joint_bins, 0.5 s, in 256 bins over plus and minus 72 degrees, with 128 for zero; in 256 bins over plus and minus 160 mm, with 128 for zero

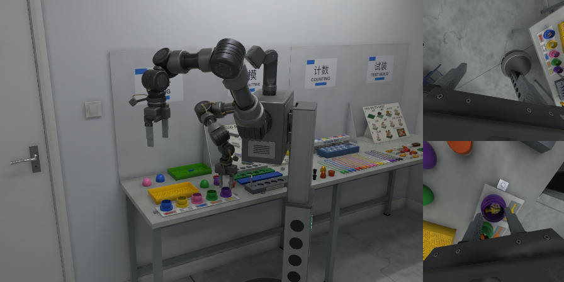R joints 82 2 -121 131 -71 -27 136, 278 -97 862, 0 0 -100, -99 16 0, 48. L joints 0 137 4 108 -75 46 117, 357 523 1287, 0 0 -100, 0 -100 0, 110. Torso joints 805. Base. Camera -229 1710 1660, 30 -91 -28, -95 -31 0

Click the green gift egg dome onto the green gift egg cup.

138 147 131 124 133 139 101 110 128 129 128 128 128 129 128 255 126 128 128 128
